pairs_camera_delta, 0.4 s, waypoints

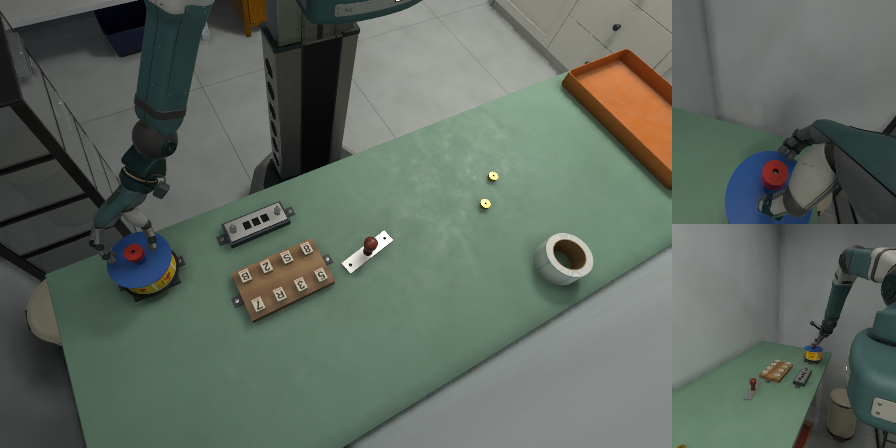R -407 52 810, 9 82 57, -94 25 -22, 61, tips 15 9 124, 24 84 126, 7 85 125. Camera 890, 8 -46 -88

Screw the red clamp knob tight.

position x=+1 y=-30 z=-36 rotation rx=+0.0 ry=+0.2 rz=+0.5 grip=+1 thumb thumb_x=+0 thumb_y=+0 thumb_z=+0 index index_x=+0 index_y=+0 index_z=+0 middle middle_x=+0 middle_y=+0 middle_z=+0
